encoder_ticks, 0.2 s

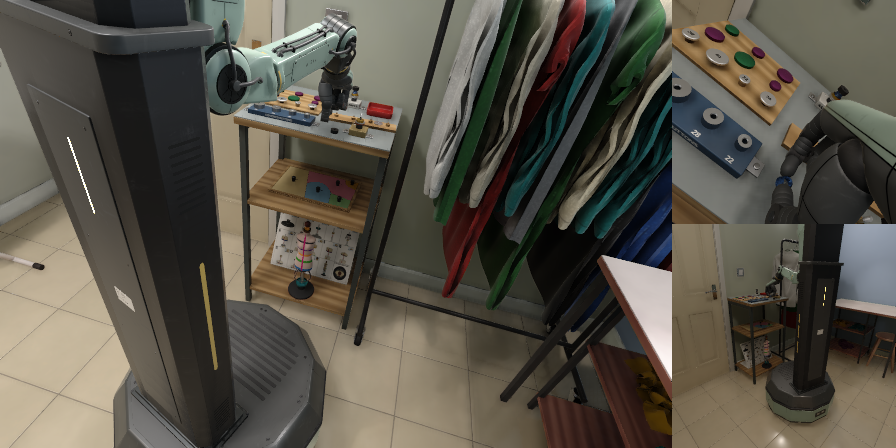R joints 1 -12 115 15 -69 -25, 473 58 844, -1 -1 -100, 92 39 -2, 4, tips 22 39 129, 24 69 131, 8 54 76, -13 52 68. Torso joints 732. Base. Camera -347 -454 1209, 71 37 -60, 54 -83 13
2060,1907,3351,2215,1262,1762,4,22,39,129,24,69,131,8,54,76,-13,52,68,732,0,0,2048

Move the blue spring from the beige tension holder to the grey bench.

2062,1904,3318,2222,1298,1750,0,22,45,126,25,63,128,8,54,76,-13,51,68,732,0,0,2048
